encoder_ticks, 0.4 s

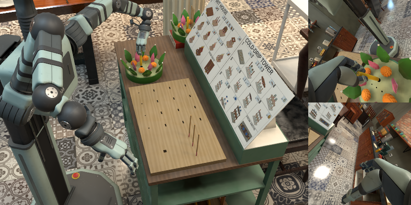R joints 155 -18 -61 118 -61 -15 -7, 444 -331 438, 0 0 -100, 100 0 0, 81, tips 13 -10 103, 18 89 104, 3 90 105, -11 90 102. L joints 117 75 -23 48 -45 -82 -122, 238 609 135, 0 0 -100, 0 100 0, 7, tips 13 -29 105, 20 -49 106, 5 -49 105, -8 -34 53. Torso joints 791. Base. Camera 695 -876 1214, -19 71 -68, 97 24 -2
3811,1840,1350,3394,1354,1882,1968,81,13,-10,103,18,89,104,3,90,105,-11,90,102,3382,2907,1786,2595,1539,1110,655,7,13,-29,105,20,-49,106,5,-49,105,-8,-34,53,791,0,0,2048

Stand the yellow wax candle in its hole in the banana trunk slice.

3811,1839,1350,3395,1354,1882,1968,81,13,-10,103,18,89,104,3,90,105,-11,90,102,3365,2907,1801,2593,1552,1115,641,0,12,-33,104,20,-48,105,5,-47,105,-8,-34,54,791,0,0,2048
